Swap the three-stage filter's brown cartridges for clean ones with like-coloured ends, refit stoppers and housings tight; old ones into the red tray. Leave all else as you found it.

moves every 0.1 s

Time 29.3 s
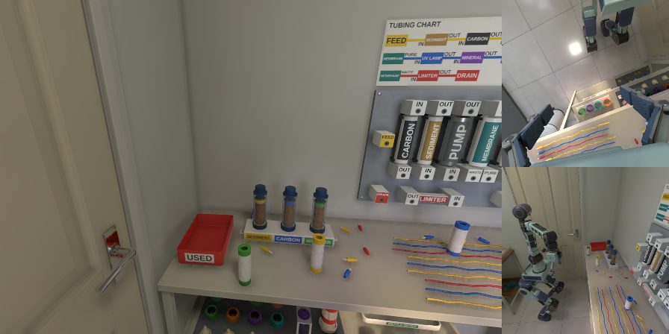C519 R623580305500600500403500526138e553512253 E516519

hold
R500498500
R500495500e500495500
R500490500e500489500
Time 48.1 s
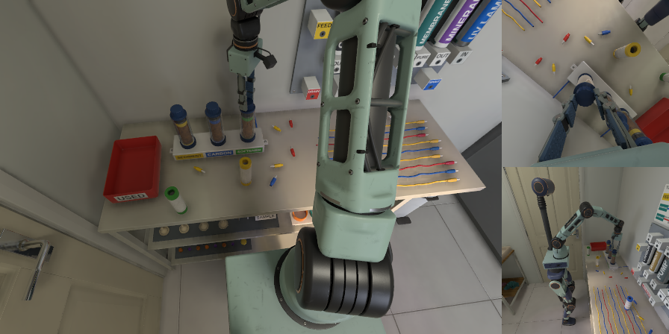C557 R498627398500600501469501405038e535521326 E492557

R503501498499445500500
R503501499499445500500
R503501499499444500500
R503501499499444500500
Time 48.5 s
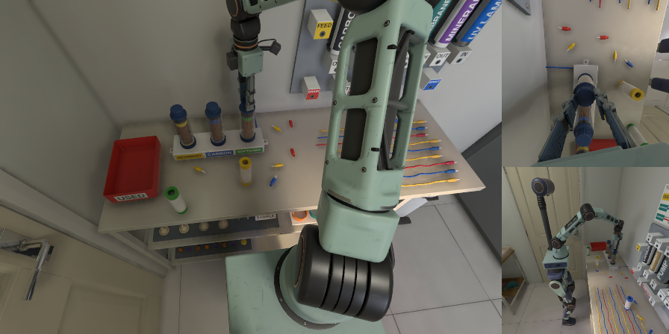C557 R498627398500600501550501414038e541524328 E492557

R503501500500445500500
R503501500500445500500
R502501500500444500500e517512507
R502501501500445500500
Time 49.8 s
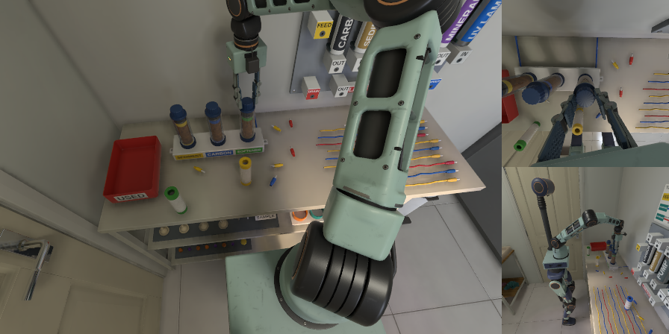C557 R498626398500600501592500538047e552531332 E492557

R500500499499543500500
R499500500499554500500
R500500500500556499500e488491496
R500500500500555499500
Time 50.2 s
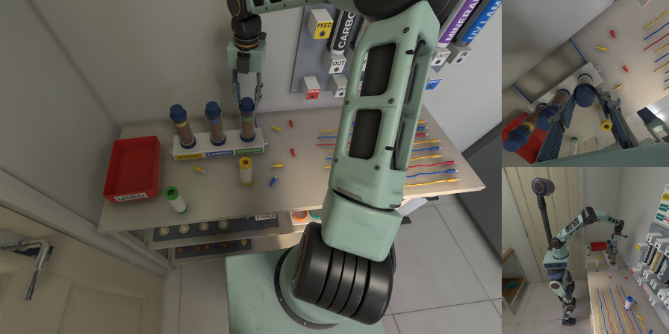C557 R498626398500600500594500467050e547528330 E492557

R500500500500555500500
R500500500500555500500
R500500500500556499500
R500500500500555499500
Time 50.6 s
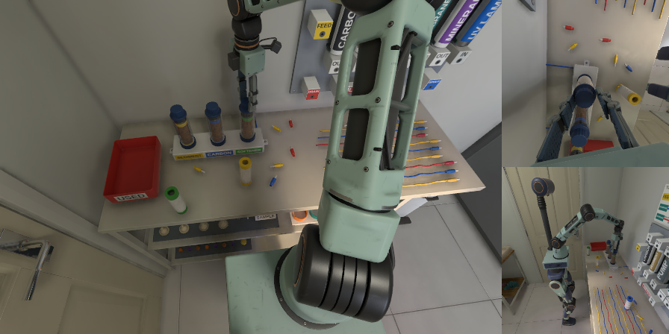C557 R499626398500600500548500412050e541524328 E492557

R500500500500555500500
R500500500500555500500
R500500500500555499500
R500499500500556499500
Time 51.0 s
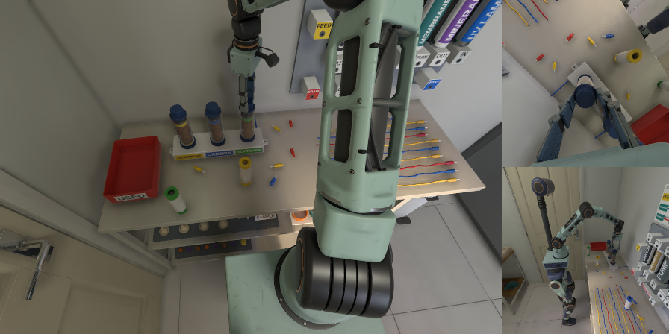C557 R498627398500600500458500409050e534521326 E492557

R500500500500556500500
R501500500500555500500
R500500500500555499500e489498497
R499500500500555499500
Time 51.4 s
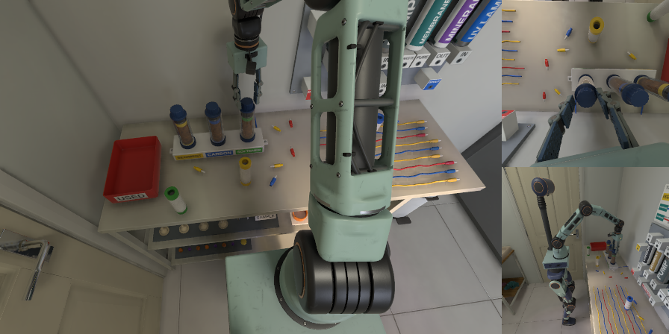C557 R498626398500600500405500470050e529520324 E492557

R500500500500556500500
R500500500500555500500
R501500500500555500500
R500500500500555499500
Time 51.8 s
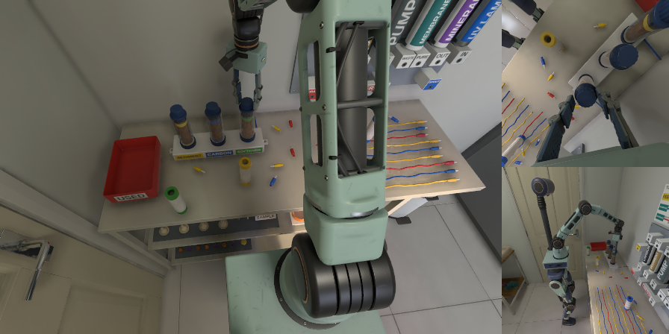C557 R498626398500600500409500542050e523519323 E492557

R500500500500555499500
R500500500500555500500
R500499500501555500500
R500500500501556499500
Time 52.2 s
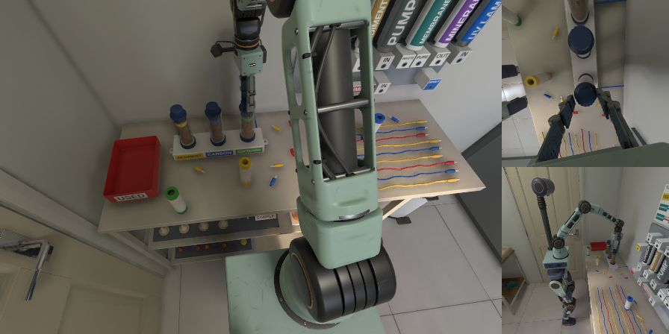C557 R499626398500600500481500598050e516518321 E492557

R499500500500555499500
R500500500500555500500
R501500500500552500460
R500500500500534500460e495501499
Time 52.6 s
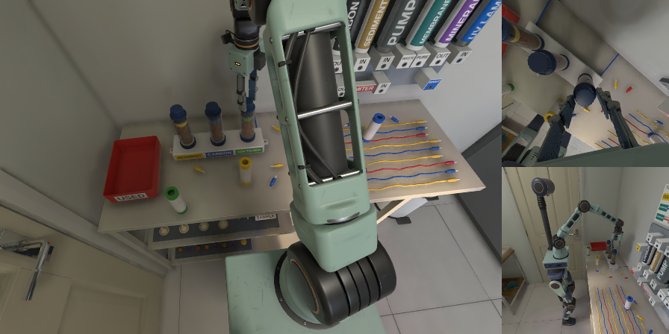C557 R499626398500600500558500581050e510519320 E492557

R499500500500510500460
R501500500500481500460
R501500500500457500490
R501500500500446500490
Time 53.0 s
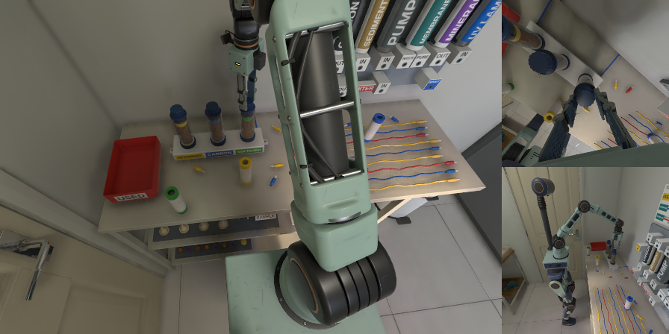C557 R498626398500600500540500592038e513519320 E492557

R501500500500445500490
R500500500500444500500
R500500499500444500500
R501500499499444501500
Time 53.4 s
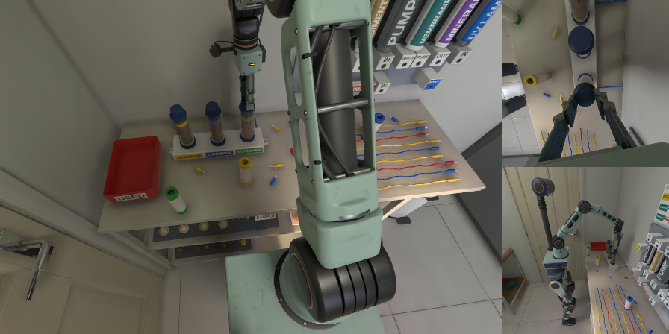C557 R498626398500600501459500591038e518518321 E492557

R501500499499444501500
R501500499499445500500
R501500499500445500500
R501500498499445500500
